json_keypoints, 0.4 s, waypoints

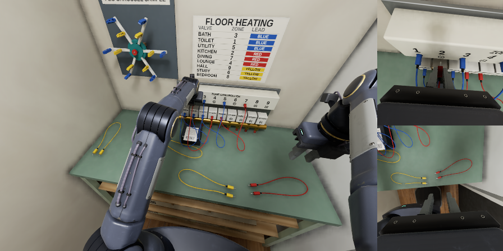R 345 -259 363, 15 0 -99, -1 -100 0, 32. L 757 112 226, 60 0 -80, 0 -100 0, 12. Base. Camera 54 14 708, 72 13 -69, 18 -98 0
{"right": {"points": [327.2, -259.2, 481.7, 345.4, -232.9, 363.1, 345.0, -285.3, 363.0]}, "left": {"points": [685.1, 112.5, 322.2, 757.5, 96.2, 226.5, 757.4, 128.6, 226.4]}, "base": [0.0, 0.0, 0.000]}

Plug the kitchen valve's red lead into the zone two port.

{"left": {"points": [701.2, 112.2, 325.6, 770.8, 102.3, 227.8, 770.8, 122.7, 227.9]}, "base": [0.0, -0.1, 0.000]}
